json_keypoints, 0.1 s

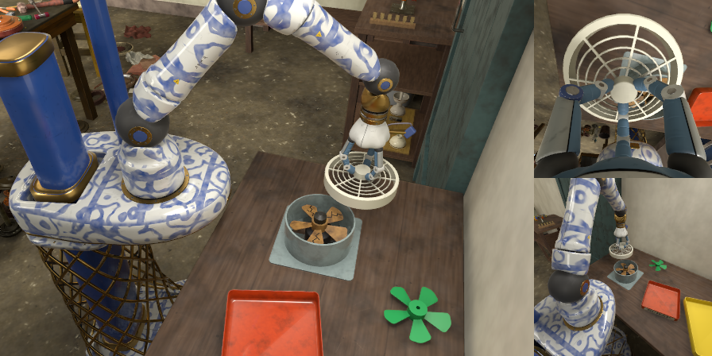R 555 92 176, 0 0 -100, -46 -89 0, 31, tips 0 -23 146, 21 12 146, -20 12 146. Base. Camera 404 -755 879, -8 74 -66, 99 10 0
{"arm": {"points": [555.0, 91.9, 296.4, 566.5, 114.3, 176.3, 542.9, 68.8, 176.5], "thumb": [0.0, -22.7, 145.7], "index": [21.1, 12.4, 146.0], "middle": [-20.3, 12.2, 145.9]}, "base": [0.0, 0.0, 0.000]}

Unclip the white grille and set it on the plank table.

{"arm": {"points": [594.5, 129.3, 293.2, 603.3, 145.3, 173.2, 587.2, 112.9, 173.1], "thumb": [0.0, 6.1, 129.7], "index": [-15.9, -8.4, 119.0], "middle": [16.4, -8.0, 119.0]}}
